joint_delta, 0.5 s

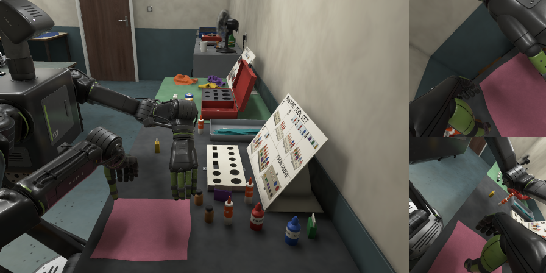R joints 73 68 -71 133 105 -63 -29, 304 -147 119, 0 1 -100, -1 100 1, 66, tips 15 7 124, 21 87 125, 4 87 125, -13 88 122, -28 90 109. L joints 70 -2 -58 73 73 -78 -27, 479 -149 121, 4 0 -100, 0 100 0, 66, tips 15 -7 124, 21 -87 125, 4 -87 125, -12 -88 122, -27 -89 109. Torso joints 357. Base. Camera 537 -832 620, 1 90 -44, 100 -1 2

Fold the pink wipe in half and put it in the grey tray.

R433557467495476548409501i500500500m500500500r500500500l500500500 L519495379454563617495499t500500500i500500500m500500500r500500500l500500500 B500500500
